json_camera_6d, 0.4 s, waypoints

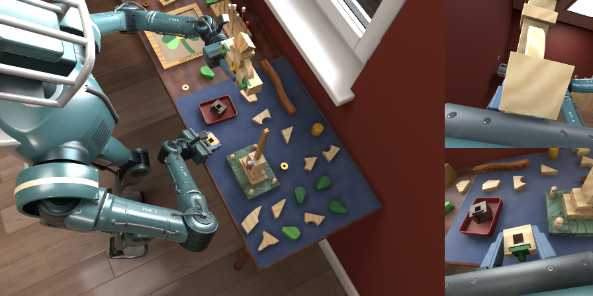R -34 -24 1340, 58 -20 79, 63 72 -28, 45. L 47 -201 1081, 45 74 -51, -89 39 -22, 31. Base. Camera 1284, 5 -40 -91
{"right": {"position": [-0.034, -0.024, 1.340], "rotation": [0.516, -0.662, -0.543, 0.631, 0.723, -0.281], "gripper": 0.045}, "left": {"position": [0.047, -0.201, 1.081], "rotation": [-0.033, -0.551, -0.834, -0.895, 0.388, -0.221], "gripper": 0.031}, "base": [0.000, 0.000, 0.000]}

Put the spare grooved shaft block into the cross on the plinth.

{"right": {"position": [0.012, -0.031, 1.185], "rotation": [0.554, -0.615, -0.561, 0.550, 0.777, -0.308], "gripper": 0.035}, "left": {"position": [0.047, -0.201, 1.081], "rotation": [-0.034, -0.551, -0.834, -0.895, 0.389, -0.221], "gripper": 0.022}, "base": [0.000, 0.000, 0.000]}
